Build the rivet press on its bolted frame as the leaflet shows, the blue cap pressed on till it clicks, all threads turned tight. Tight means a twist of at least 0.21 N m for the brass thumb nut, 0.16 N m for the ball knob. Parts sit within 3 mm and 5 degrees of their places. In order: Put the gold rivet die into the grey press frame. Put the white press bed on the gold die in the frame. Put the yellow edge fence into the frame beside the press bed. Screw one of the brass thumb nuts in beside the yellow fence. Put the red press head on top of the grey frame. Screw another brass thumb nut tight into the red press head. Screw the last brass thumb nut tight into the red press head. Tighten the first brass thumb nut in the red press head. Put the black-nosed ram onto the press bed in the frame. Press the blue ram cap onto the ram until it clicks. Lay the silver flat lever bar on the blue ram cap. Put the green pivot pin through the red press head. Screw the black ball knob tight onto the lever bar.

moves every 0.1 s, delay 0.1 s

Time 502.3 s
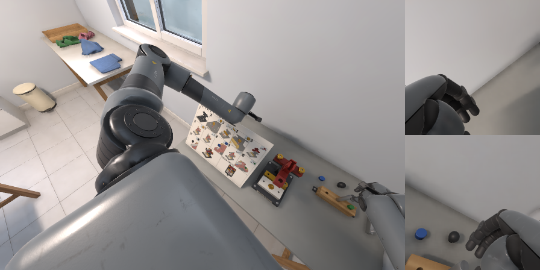C556 R663657278499600501583500556034t517521624i526572624m506572625r487540567e600594186 L549641375482598509450499414034t516479624i526428625m506427625r487460567e462555350 E550555

R500508500
R499506500t500502500i500498500m500497500
R500504500t500504500i500496500m500496500
R500503500t500501500i500499500m500499500
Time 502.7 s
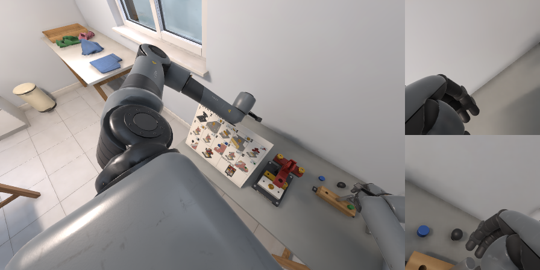C556 R663661278499600501583500556034t517522624i526572624m506571625r487540567e600595187 L549641375482598509450499414034t516479624i526428625m506427625r487460567e462555350 E550555

R500502500t501509499i500496500m500496499r500500499
Rt500501500i500499500m500499500r500500501
Rt500507499i500497500m500496499r500500499
Rt501515496i499492498m500492498r500500497
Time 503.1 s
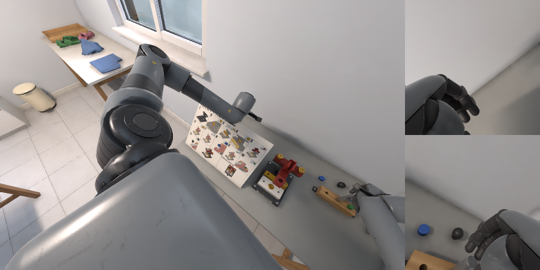C556 R663662278499600501583500556024t517528623i525568624m506567624r487540566e599595187 L549641375482598509450499414034t516479624i526428625m506427625r487460567e462555350 E550555

Rt500503500i500496500m500496500r500499500
Rt500497501i500497500m500497501r500500501
Rt500501500m500499500
Rt502519494i499491498m500491497r500501498
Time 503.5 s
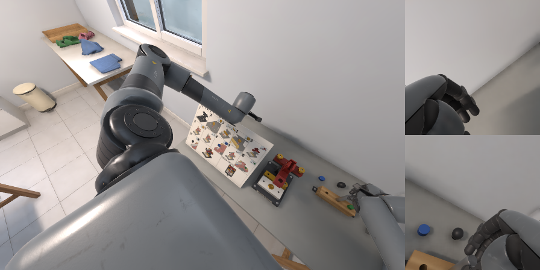C556 R663662278499600501583500556015t517532623i525564624m506563624r487540566e599595187 L549641375482598509450499414034t516479624i526428625m506427625r487460567e462555350 E550555

Rt504533486i499485495m500485493r500500497
Rt504532485i499484494m500485493
Ri499482493m500484492r500500497
Rm500483492r500500497
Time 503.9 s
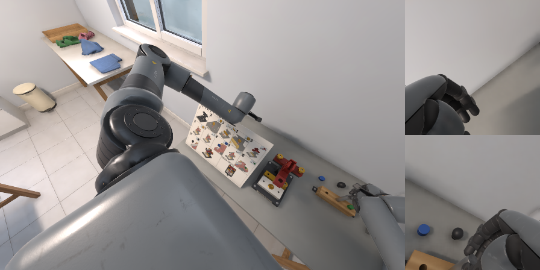C556 R663662278499600501583500556008t518537622i525562624m506561624r487540564e599595187 L549641375482598509450499414034t516479624i526428625m506427625r487460567e462555350 E550555

hold
Rr500500497
hold
hold
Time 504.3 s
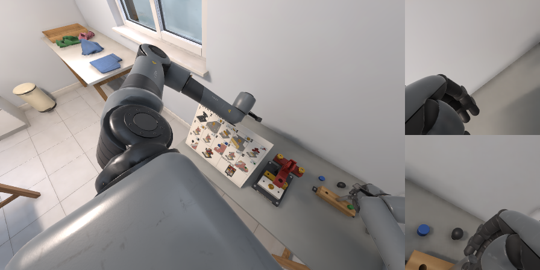C556 R663662278500600501583500556008t518537622i525562624m506561624r487540561e599595187 L549641375482598509450499414034t516479624i526428625m506427625r487460567e462555350 E550555

Rt503529486r500501498
hold
R499499500
Rt503528487m500484492r500501499
hold
